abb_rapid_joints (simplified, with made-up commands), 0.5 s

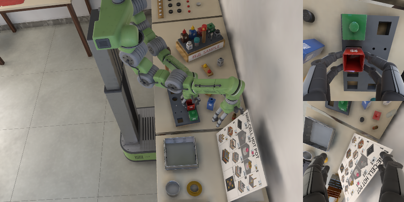R joints 30 25 67 26 109 160 53, 537 -463 332, 0 0 -100, 90 44 0, 126, tips 18 -74 147, 18 74 147, -18 74 147, -18 -74 147. L joints -53 4 55 30 35 -107 95, 370 -190 76, 0 -1 -100, -99 -14 0, 44, tips 18 30 146, 18 -30 146, -18 -30 146, -18 30 146. Torso joints 805. Base. Camera 268 -1223 1612, -8 57 -82, 99 -2 -11
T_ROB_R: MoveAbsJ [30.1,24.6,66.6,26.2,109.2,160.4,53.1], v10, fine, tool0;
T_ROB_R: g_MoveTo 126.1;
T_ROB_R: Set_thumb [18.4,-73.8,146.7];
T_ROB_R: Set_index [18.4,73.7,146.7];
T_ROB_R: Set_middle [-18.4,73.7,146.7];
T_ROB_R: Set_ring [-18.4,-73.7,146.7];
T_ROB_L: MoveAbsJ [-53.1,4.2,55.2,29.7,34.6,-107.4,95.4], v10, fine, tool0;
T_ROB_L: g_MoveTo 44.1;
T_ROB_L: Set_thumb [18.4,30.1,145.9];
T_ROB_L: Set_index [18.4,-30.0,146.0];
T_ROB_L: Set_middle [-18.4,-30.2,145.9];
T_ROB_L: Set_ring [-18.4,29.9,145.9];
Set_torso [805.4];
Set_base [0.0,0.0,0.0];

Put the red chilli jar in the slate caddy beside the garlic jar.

T_ROB_L: MoveAbsJ [-53.1,5.1,52.9,29.4,33.3,-104.9,94.2], v30, fine, tool0;
T_ROB_L: g_MoveTo 29.2;
T_ROB_L: Set_thumb [18.4,12.9,140.7];
T_ROB_L: Set_index [18.4,-3.8,137.5];
T_ROB_L: Set_middle [-18.4,-4.0,137.4];
T_ROB_L: Set_ring [-18.4,3.9,137.4];
Set_base [-0.2,-0.1,0.0];
